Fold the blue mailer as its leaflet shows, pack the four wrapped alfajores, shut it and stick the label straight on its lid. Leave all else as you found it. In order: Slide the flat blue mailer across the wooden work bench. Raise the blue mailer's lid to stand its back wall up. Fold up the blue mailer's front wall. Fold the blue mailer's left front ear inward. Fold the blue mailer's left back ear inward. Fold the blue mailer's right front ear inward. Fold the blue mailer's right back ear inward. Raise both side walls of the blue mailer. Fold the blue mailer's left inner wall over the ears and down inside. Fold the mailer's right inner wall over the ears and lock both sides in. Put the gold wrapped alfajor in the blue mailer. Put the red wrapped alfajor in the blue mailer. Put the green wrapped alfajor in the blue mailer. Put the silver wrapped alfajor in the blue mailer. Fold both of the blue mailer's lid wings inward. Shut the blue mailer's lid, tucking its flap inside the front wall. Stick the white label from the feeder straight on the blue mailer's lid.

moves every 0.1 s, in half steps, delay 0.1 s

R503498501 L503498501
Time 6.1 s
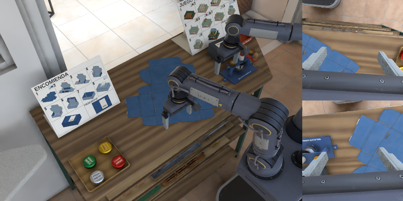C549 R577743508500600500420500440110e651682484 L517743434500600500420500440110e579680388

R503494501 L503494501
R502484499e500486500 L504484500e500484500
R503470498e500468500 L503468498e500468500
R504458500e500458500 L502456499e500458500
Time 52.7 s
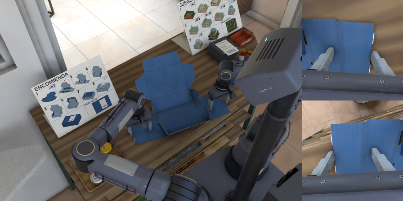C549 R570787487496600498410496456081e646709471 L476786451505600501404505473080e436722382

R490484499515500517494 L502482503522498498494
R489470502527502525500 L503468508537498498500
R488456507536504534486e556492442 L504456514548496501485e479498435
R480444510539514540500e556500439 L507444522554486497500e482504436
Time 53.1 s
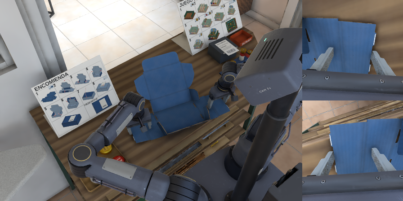C549 R569785488490599507410493457081e650706466 L476784452504599513404507472081e434721375

R472438515535524542476e545506451 L511438529554476492477e488504446
R459434514530528540500e522508475 L520434537548472489500e493504474
R452434513524526535491e506510499 L525434541540474489492e497504499
R441436508518518533500 L536438543535482488500e503508517
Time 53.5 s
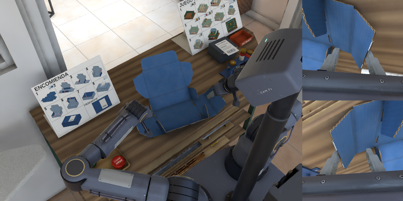C549 R564771492465585539408477468057e660706456 L477771458500585552410523462056e431721365

R433442502515510531494 L547442546532490487493e506512529
R426452499511508529500 L556452548529492487500e509518541
R423466494507508526500 L560466547524492485500e513522551
R426480487505506523500 L564478538518494487500e519520557
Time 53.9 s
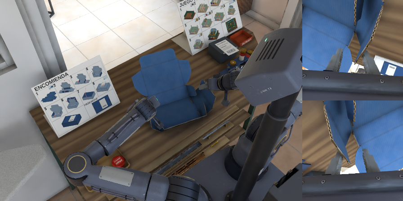C549 R550759493453571552412461474042e655710463 L487759469500571571417540460042e432723371

R435490479502502518500 L562490528511498488500e516520549
R451496478498500513500 L551496518508500490500e515524540
R466500483498500508500 L534498509505500492503e508520524
R502496499499500506500 L497496495503500493500e495510492
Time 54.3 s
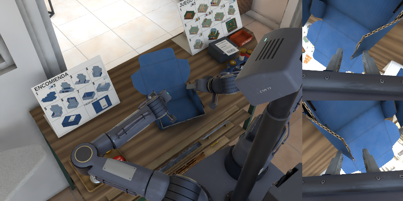C549 R536756490445564554417449476042e644716474 L499756476504564577423551462042e436727382

R539492513 L461492482
R567498520499500503503 L435500472
R577508525499500503500 L424506469501500497500
R576520528499500506500 L427502470e479510421
